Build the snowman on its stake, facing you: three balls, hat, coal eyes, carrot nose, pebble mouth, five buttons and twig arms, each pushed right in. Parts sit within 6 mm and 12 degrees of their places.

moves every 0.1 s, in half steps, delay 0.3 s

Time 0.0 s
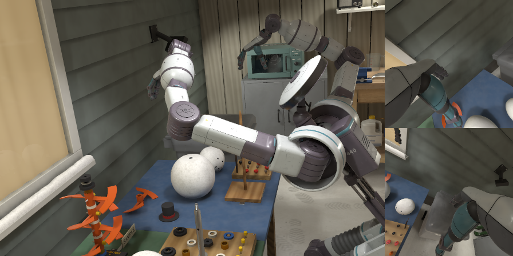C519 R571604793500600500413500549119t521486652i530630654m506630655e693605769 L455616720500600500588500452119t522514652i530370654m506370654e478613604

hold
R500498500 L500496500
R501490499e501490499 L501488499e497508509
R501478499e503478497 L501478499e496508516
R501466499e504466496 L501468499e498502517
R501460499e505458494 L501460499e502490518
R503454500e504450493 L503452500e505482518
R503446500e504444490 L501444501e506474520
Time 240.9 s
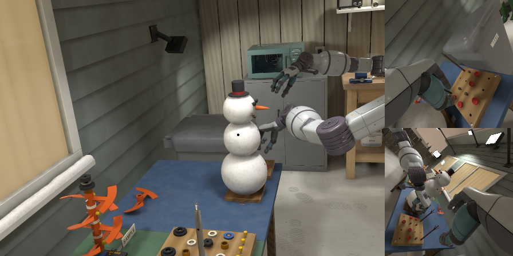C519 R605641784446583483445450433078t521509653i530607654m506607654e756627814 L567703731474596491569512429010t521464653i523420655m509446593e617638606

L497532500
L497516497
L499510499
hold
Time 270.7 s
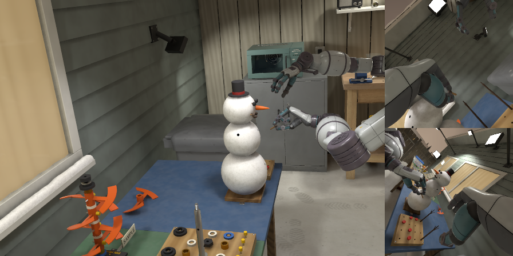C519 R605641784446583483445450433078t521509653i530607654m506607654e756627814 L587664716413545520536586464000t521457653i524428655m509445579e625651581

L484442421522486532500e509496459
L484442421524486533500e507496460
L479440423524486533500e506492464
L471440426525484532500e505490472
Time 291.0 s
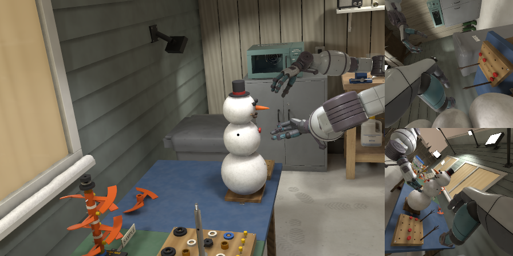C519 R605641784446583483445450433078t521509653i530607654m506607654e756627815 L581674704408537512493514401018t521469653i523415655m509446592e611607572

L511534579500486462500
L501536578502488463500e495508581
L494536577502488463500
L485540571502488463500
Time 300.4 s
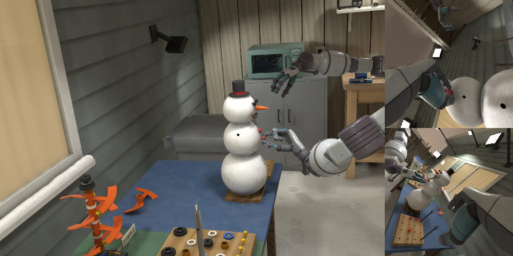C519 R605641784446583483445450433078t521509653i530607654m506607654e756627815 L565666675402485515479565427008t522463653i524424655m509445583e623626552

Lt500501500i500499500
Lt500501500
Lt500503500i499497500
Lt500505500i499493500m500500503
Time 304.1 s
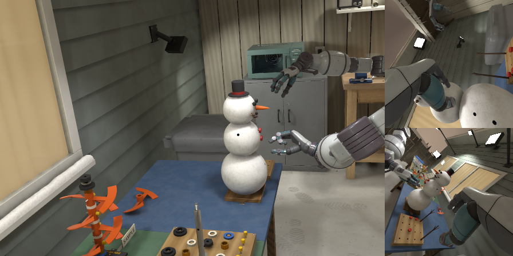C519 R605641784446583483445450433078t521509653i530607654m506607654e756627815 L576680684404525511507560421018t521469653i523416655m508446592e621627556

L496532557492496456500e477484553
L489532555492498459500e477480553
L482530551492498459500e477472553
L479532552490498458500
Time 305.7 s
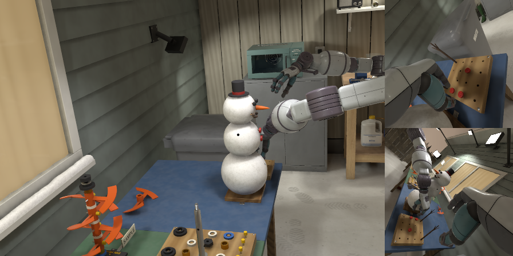C519 R605641784446583483445450433078t521509653i530607654m506607654e756627814 L559712722479597488553501415018t521469653i523416655m508446592e609611605

L500506500e500498506
L501504501
hold
hold
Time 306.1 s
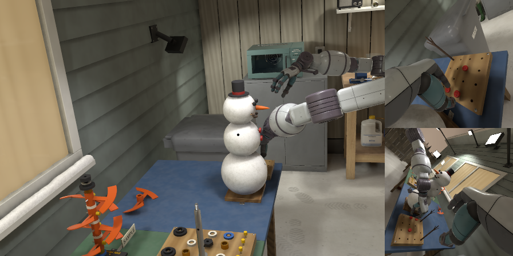C519 R605640783446583483445450433078t521509653i530607654m506607654e756627814 L558716722481597488554500416018t521469653i523416655m508446592e609613607

hold
hold
L501520501
L501540501
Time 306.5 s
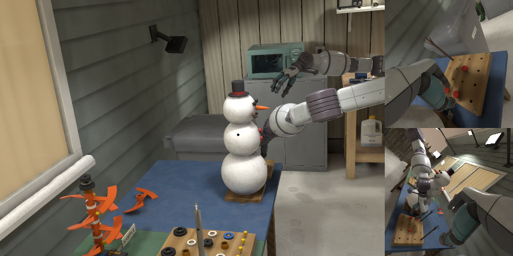C519 R605641784446583483445450433078t521509653i530607654m506607654e756627814 L558717722481597488553500416018t521469653i523416655m508446592e609613607

L504548501500502500500
L500536500
L500520500
hold
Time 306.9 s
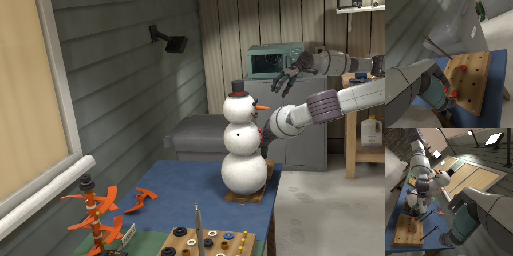C519 R605641784446583483445450433078t521509653i530607654m506607654e756627814 L559722722481597488553500415018t521469653i523416655m508446592e610617608

hold
Lt500497500i500501500
Lt500494500i500504500
hold
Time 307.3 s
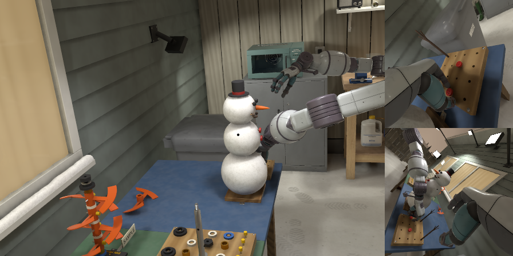C519 R605641784446583483445450433078t521509653i530607654m506607654e756627814 L559726722481597488553500415018t521469653i523416655m508446592e611619609

Lt500494500i500505500
Lt500495500i500505500
Lt500495500i500505500
Lt500499500i500501500
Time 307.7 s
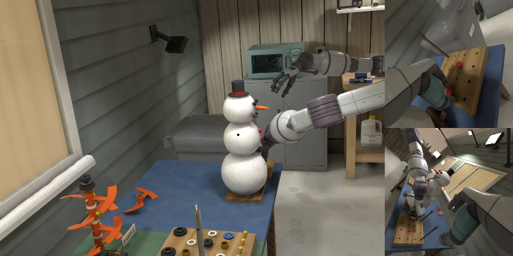C519 R605641784446583483445450433078t521509653i530607654m506607654e756627814 L559726723481597488553500415011t521463654i523419655m508446592e611619609

Lt501496499i501504499
Lt501493498i501508498m500500496
Lt501491497i502510497
L500496500
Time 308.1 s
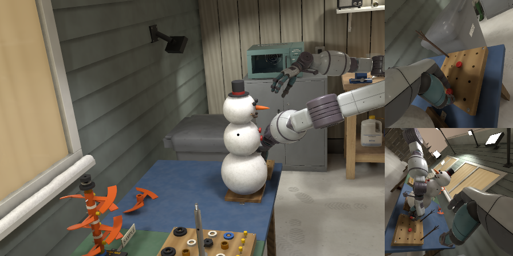C519 R605641784446583483445450433078t521509653i530607654m506607654e756627814 L559725723481597488553500415008t521461654i523420655m508446592e611619609

L500468500t501490497i502511497m500500496e493474493
L500438500500502503500i501510498m500500496e488458483
L506426497500504517500t501491498i501509498m500500496e491458472
L515440490498508528500t501492498i501508498m500500496e495478462
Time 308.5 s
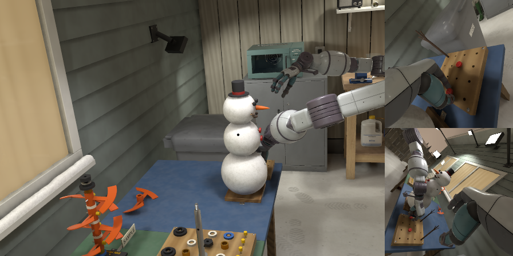C519 R605641784446583483445450433078t521509653i530607654m506607654e756627814 L559724723481597488553500415006t521460653i524422655m509445588e610618608

L529452484498512537500t501491498i501509498m500500496e499496455
L536460476497512538500t501490497i501510497m500500496e500506448
L544464470498512540500m500500496e504510446
L549470466498512540500m500499497e506514447
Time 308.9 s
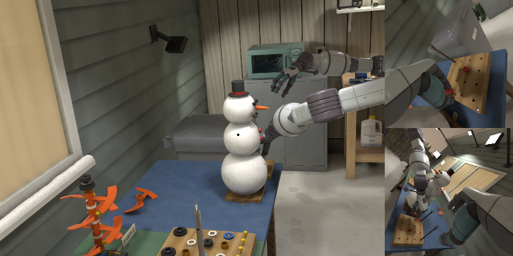C519 R605641784446583483445450433078t521509653i530607654m506607654e756627814 L561711721464593489548508412007t521461653i524422655m509445583e609612601

L548472463498512540500t501490498
L547474462497512538500
L541474459498512540500
L537474458498512540500e509512456
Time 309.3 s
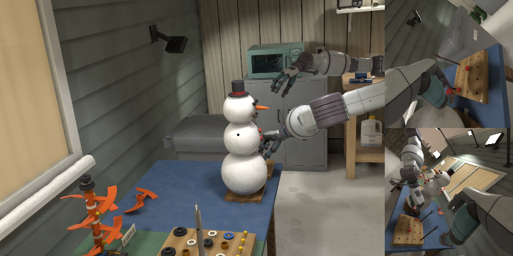C519 R605641784446583483445450433078t521509653i530607654m506607654e756627814 L569703715440579493536519409007t521461653i523422655m509444579e610615590

L534478455498512540500e509510459
L530476454497512541500
L525478450495512540500
L523478450497512538500
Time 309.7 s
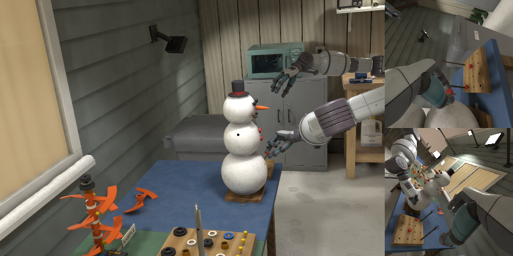C519 R605641784446583483445450433078t521509653i530607654m506607654e756627814 L576696707420560499522527406007t521461653i523422655m509444579e612617580

L517478447498510540500e513506454
L514480444498510540500e513504454
L511482445497512541500e514500453
L505482442497512541500e517500450
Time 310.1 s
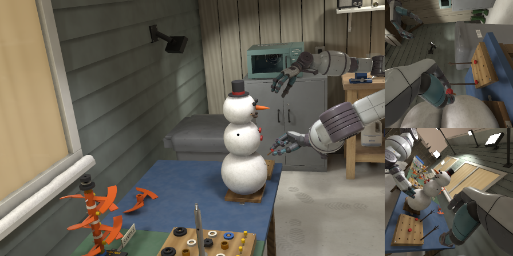C519 R605641784446583483445450433078t521509653i530607654m506607654e756627814 L580690697407537505507529405007t521461653i523422655m509444579e614619570

L504480440498512540500e521506443
L502482439498512540500e532520431
L500482436498512540500e532518431
L494478437497512541500e529504440
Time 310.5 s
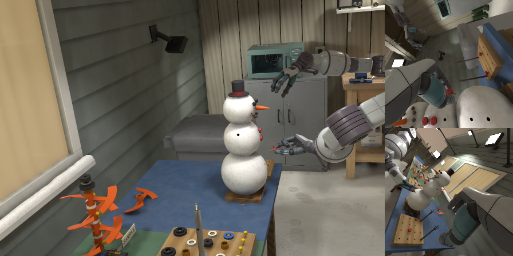C519 R605640784446583483445450433078t521509653i530607654m506607654e756627814 L581684686401511513490528404007t521461653i523422655m509444579e617619560

L487480441498512540500e531508441
L476482450498510537500e530508451
L464488471498506526500
L456494494498504514500t502491498i501508498
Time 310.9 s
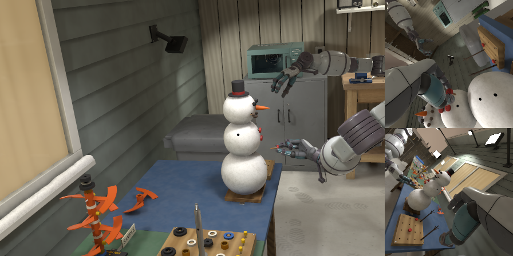C519 R605640783446583483445450433078t521509653i530607654m506607654e756627815 L581679674404484521476522406007t521461653i523422655m509444579e624621547

L461500507500502506500t502494499i501505499
L473502505t501495499i500504499m500500502
L486500503m500501503
L494498500m500501504
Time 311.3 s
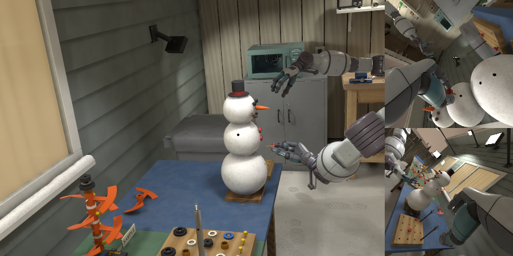C519 R605641784446583483445450433078t521509653i530607654m506607654e756627814 L573677671407472525470518406007t522461654i523422655m509444579e625621545

hold
L500500500
hold
hold
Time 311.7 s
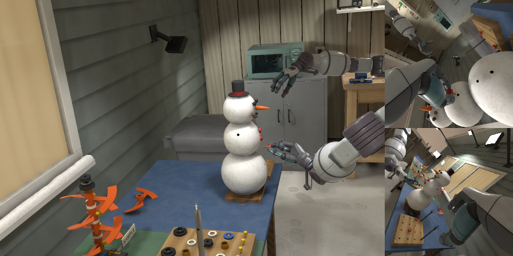C519 R605641783446583483445450433078t521509653i530607654m506607654e756627814 L571677672407472525470518406007t522461654i523422655m509445582e625621545

hold
L499500501
L494498503
L490498505499502499500
L489498506
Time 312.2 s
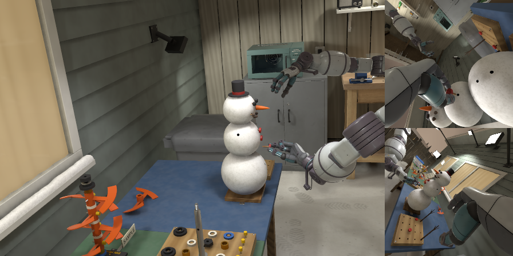C519 R605641784446583483445450433078t521509653i530607654m506607654e756627814 L571677672407472525470518406007t522461654i523422655m509445583e625621545

L489500503499502499500
L490500505500502500500
L489498503500502500500e493492507
L487498505
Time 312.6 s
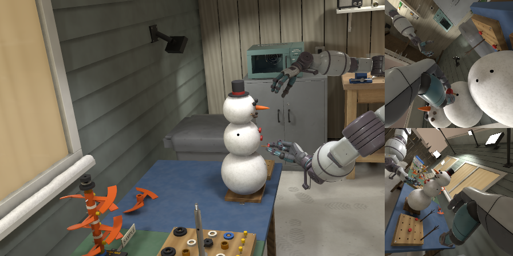C519 R605641784446583483445450433078t521509653i530607654m506607654e756627814 L569676673407473526469518407007t522461654i523422655m509445583e624620546

L487500505
L489500503
L489498503
hold
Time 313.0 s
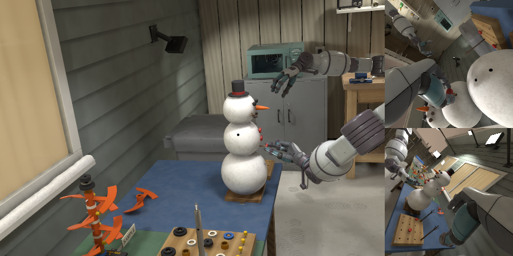C519 R605641784446583483445450433078t521509653i530607654m506607654e756627814 L567676674408473527468517407007t522461654i523422655m509445583e623620547

hold
L499502499
hold
hold
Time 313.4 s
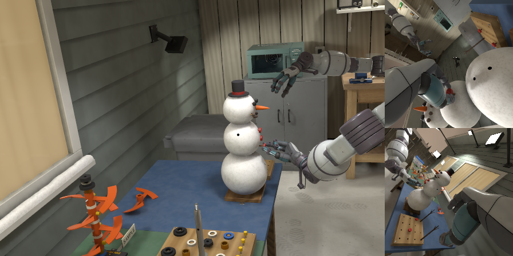C519 R605641784446583483445450433078t521509653i530607654m506607654e756627814 L565676674407473527468518407007t522461654i523422655m509445583e623619548

L494498503
L487498505
L483498506
L485500505t500496499i501504499m500500501
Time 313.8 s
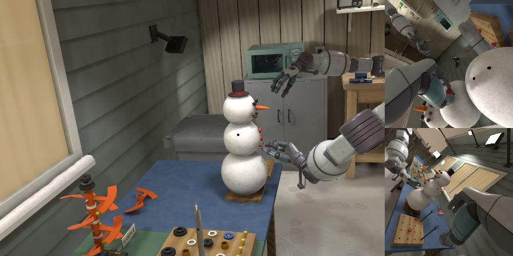C519 R605641784446583483445450433078t521509653i530607654m506607654e756627814 L565676674407473527468517407007t522461654i523422655m509445583e623620548

L490500505t500499500i500501500
L496502502t500501500i500499500m500500499
Lm500500499
Lt500501500i500499500
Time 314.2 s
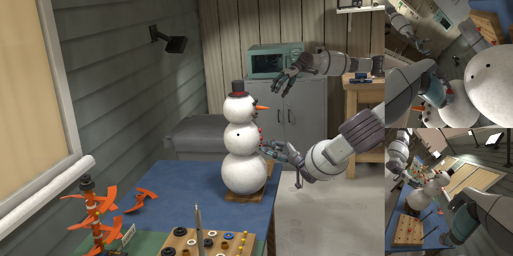C519 R605641784446583483445450433078t521509653i530607654m506607654e756627814 L562676675407473527468518407007t522461654i523421655m509445583e622620549

Lt500501500i500499500
Lt500503500i499497500
Lt500506500i499495500m500500503
Lm500499505
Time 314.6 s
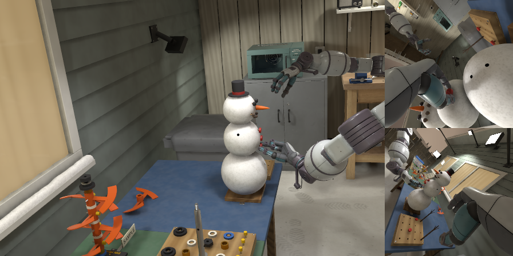C519 R605641784446583483445450433078t521509653i530607654m506607654e756627814 L562676675407473527468518407010t521462654i523420655m509445582e622620549

Li500498500m500499505
Lm500499504
hold
Lm500500503
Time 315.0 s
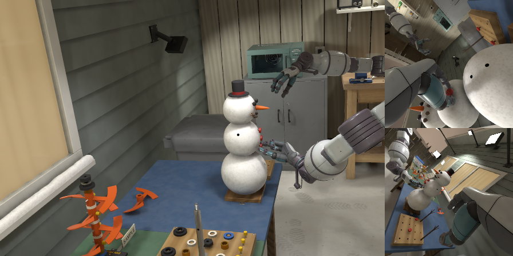C519 R605641784446583483445450433078t521509653i530607654m506607654e756627814 L562676675407473527468518407017t521468654i522415655m509445586e622620549

hold
Lm500500502
Lm500500502
L504502498
L518502495m500501502
L531500488e505498486
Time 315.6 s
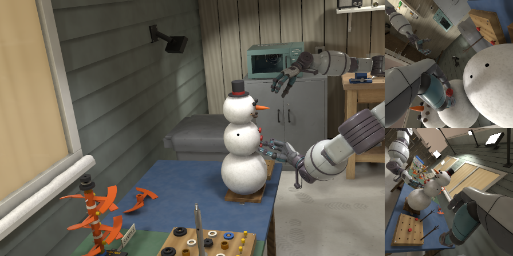C519 R605641784446583483445450433078t521509653i530607654m506607654e756627814 L562676675407473527468518407018t521468654i523415655m509445591e622620549

L523500475e508492480
L505502466e509490479
L491502466
L489506473
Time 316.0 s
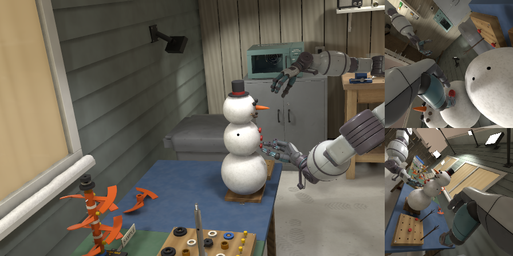C519 R605641784446583483445450433078t521509653i530607654m506607654e756627815 L566676673407473527468517407018t521468654i523415655m509446593e623619547

L488504486
L490500496
L494498503
hold
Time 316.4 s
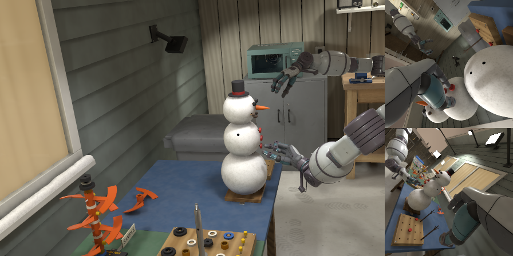C519 R605641783446583483445450433078t521509653i530607654m506607654e756627814 L564677667407473527468517407018t521468654i523415655m509446593e625618543

hold
L499500499
hold
L516502501500498497500
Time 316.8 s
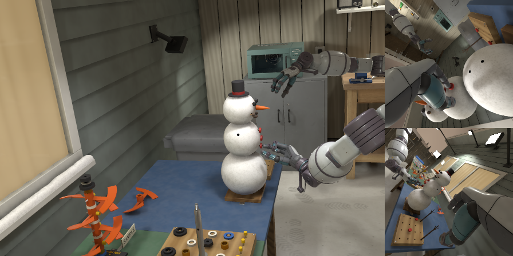C519 R605641784446583483445450433078t521509653i530607654m506607654e756627814 L563677668407473527468517407018t521468654i523415655m509446593e624618544

L544504506500498492500
L556508522498496482500e503504497
L545508548499494472500e491504519
L530512573499490463500e479506540
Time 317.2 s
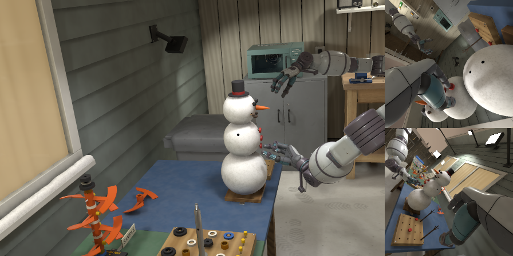C519 R605641784446583483445450433078t521509653i530607654m506607654e756627814 L567678668407475526469518407018t521468654i523415655m509446593e625619543

L524518583497490459500e476510552
L522518581497490459500e475508556
L522514579497490459500e475504559
L523518577499490458500e474502566
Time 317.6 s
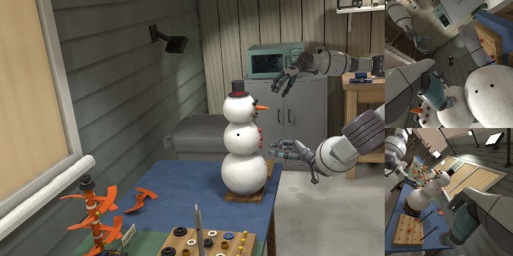C519 R605641784446583483445450433078t521509653i530607654m506607654e756627815 L574681680402498520480523405018t521468654i523415655m509446593e622620549

L522516579499492458500e472498570
L521518577497492459500e474494574
L519518579497490459500e475494576
L515518577497490459500e478492578
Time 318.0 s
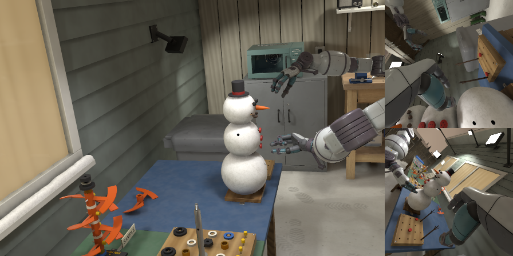C519 R605640783446583483445450433078t521509653i530607654m506607654e756627815 L579686695404526513493526404018t521468654i523415655m509446593e617621562

L511520576497490459500e480490577
L505520573497490459500e484488575
L498520572499490458500e485484574
L489522570499490458500e488482571
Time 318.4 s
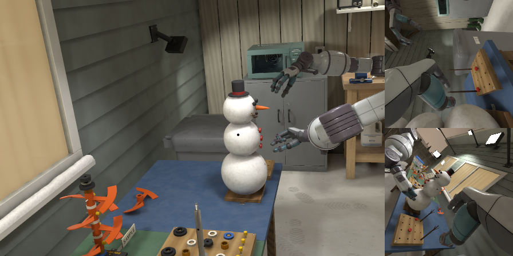C519 R605641784446583483445450433078t521509653i530607654m506607654e756627815 L582691710414551506507524403018t521468654i523415655m509446593e613620578

L484526567499490458500e489482570
L475526564497490459500e492482570
L468526563499492460500e492480570
L461530559497492459500
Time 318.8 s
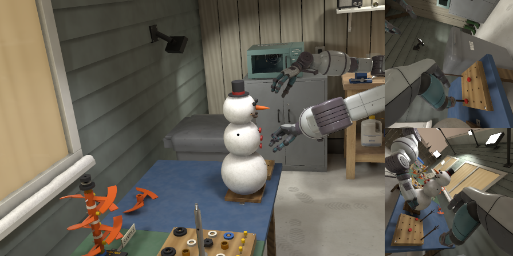C519 R605641784446583483445450433078t521509653i530607654m506607654e756627814 L581697724432574500520518404018t521468654i523415655m509446593e610617593

L454530558499490458500
L446530557500490459500
L444538554500490459500
L452542542499492466500e512500577
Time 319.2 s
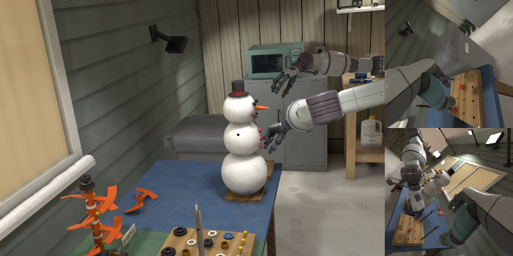C519 R605641784446583483445450433078t521509653i530607654m506607654e756627815 L575703737456589494531509405018t521468654i523415655m509446593e609613608

L471544528499494480500e513512556
L489544512500498492500e511522529
L497536503e507522513
L497518500501500499500
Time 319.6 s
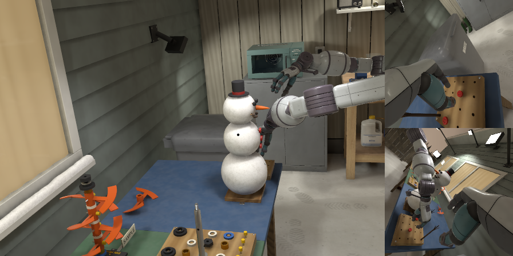C519 R605641784446583483445450433078t521509653i530607654m506607654e756627815 L566711746477597491537500407018t521468654i523415655m509446593e611613623

L497508500
hold
hold
hold
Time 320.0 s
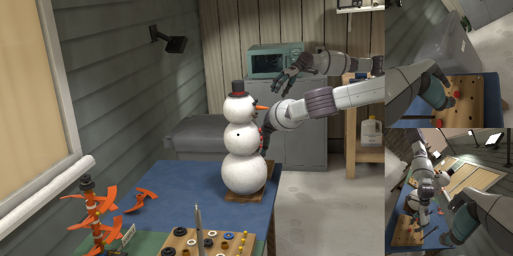C519 R605640783446583483445450433078t521509653i530607654m506607654e756627815 L566716746479597491538500407018t521468654i523415655m509446593e613616625

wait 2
L501520501
L501538501
L504548501
L500536500
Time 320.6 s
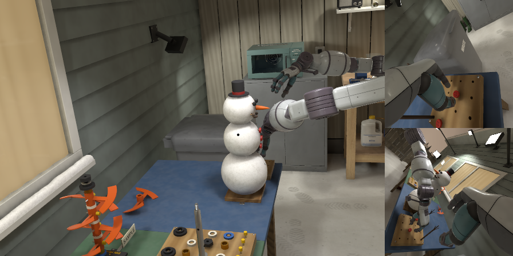C519 R605641784446583483445450433078t521509653i530607654m506607654e756627815 L566717746479597492538500407018t521468654i523415655m509446593e613617626

L500520500
L500508500
hold
Lt500497500i500504500
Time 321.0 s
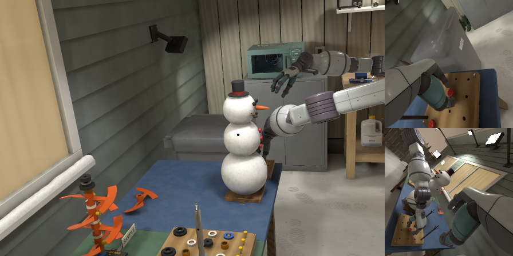C519 R605641784446583483445450433078t521509653i530607654m506607654e756627815 L566725746479597491538500407018t521468654i523415655m509446593e614622627

Lt500493500i501507500
Li501507500
Lt500494500i501507500
Lt500494500i501507500
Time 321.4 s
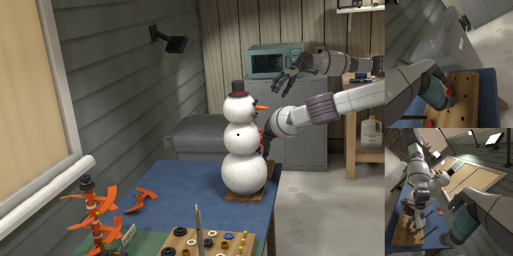C519 R605641784446583483445450433078t521509653i530607654m506607654e756627815 L566725746479597491538500407016t521467654i523417655m509446593e615622627

Lt500496499i500505499
Lt501493497i501507497m500500497
Lt501490496i501510496m500501496
L499496499
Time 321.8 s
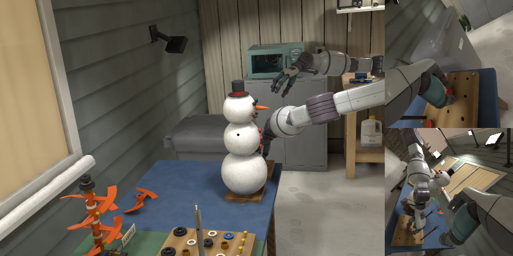C519 R605641784446583483445450433078t521509653i530607654m506607654e756627815 L566725746479597492538500407008t521462654i524423656m509446593e615622627

L500466500501500501500t501489497m500500496e491474492
L501436499500500506500t501490498m500500496e485456481
L508422491500504517500m500500496e482454464
L525436479499508530500m500500496e484474447
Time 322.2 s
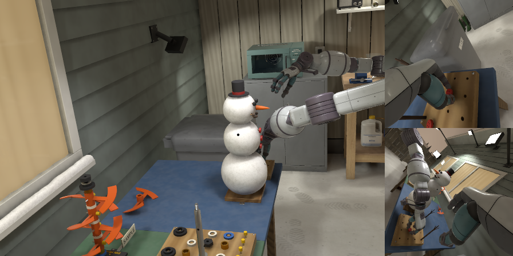C519 R605641784446583483445450433078t521509653i530607654m506607654e756627815 L566725746479597492538500407006t521461653i523423655m509446589e614621627

L541454465503510538500e487496430
L551468452503510541500i502510497m500500496
L555480442503510541500
L556484438500510541500m500500497
